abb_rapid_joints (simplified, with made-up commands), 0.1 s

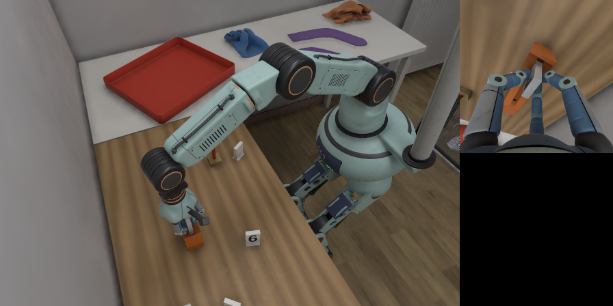R joints -12 47 57 -3 71 14, 596 133 83, -7 -2 -100, 100 -1 -7, 7, tips 0 -18 147, 7 5 146, -6 5 145. Torso joints 200. Base. Camera 635 603 879, -23 -62 -75, -92 38 -3
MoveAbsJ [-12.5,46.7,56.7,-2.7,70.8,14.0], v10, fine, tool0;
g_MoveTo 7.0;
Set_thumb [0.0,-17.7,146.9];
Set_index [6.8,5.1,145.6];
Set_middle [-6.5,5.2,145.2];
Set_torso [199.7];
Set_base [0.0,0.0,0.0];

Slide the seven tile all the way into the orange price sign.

MoveAbsJ [-13.4,47.1,55.7,-2.7,71.2,14.9], v80, fine, tool0;
g_MoveTo 0.0;
Set_thumb [0.0,-4.4,140.8];
Set_index [0.6,-3.5,140.6];
Set_middle [1.6,-2.9,139.3];
Set_base [-0.2,-0.1,0.0];
